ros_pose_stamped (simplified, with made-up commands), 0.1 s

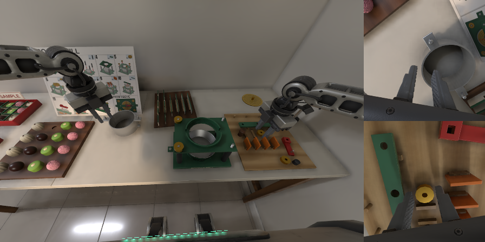R 401 -360 882, 0 0 -100, -99 -12 0, 36. L 452 273 954, 1 0 -100, 67 -74 0, 25. Base. Camera 118 -5 1295, 66 -4 -75, -6 -100 0
right_pose: {position: {x: 0.4015, y: -0.3601, z: 0.8817}, orientation: {x: -0.747, y: 0.664, z: 0.001, w: 0.002}}
right_gripper: {position: 0.0361}
left_pose: {position: {x: 0.4518, y: 0.2729, z: 0.9538}, orientation: {x: 0.934, y: 0.358, z: 0.002, w: 0.001}}
left_gripper: {position: 0.0248}
base: {forward: 0.0000, left: 0.0000, turn_left: 0.000}

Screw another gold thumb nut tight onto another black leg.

right_pose: {position: {x: 0.4015, y: -0.3601, z: 0.8757}, orientation: {x: -0.747, y: 0.664, z: 0.001, w: 0.002}}
left_pose: {position: {x: 0.4517, y: 0.2730, z: 0.9539}, orientation: {x: 0.934, y: 0.358, z: 0.002, w: 0.002}}
base: {forward: -0.0001, left: 0.0000, turn_left: 0.000}
